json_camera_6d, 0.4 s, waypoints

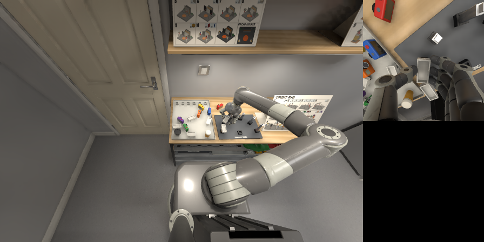R 362 -20 972, -3 52 86, 80 52 -29, 26, tips 0 -26 175, 30 24 178, 0 24 177, -30 23 178. Base. Camera 896, 0 -55 -84
{"arm": {"position": [0.362, -0.020, 0.972], "rotation": [0.597, -0.677, 0.430, 0.802, 0.523, -0.289], "gripper": 0.026, "thumb": [0.000, -0.026, 0.175], "index": [0.030, 0.024, 0.178], "middle": [0.000, 0.024, 0.177], "ring": [-0.030, 0.023, 0.178]}, "base": [0.000, 0.000, 0.000]}

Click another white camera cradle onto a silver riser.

{"arm": {"position": [0.362, -0.024, 0.965], "rotation": [0.596, -0.676, 0.433, 0.803, 0.522, -0.288], "gripper": 0.011, "thumb": [0.000, -0.014, 0.171], "index": [0.030, 0.016, 0.175], "middle": [0.000, 0.017, 0.176], "ring": [-0.030, 0.015, 0.175]}, "base": [0.000, 0.000, 0.000]}
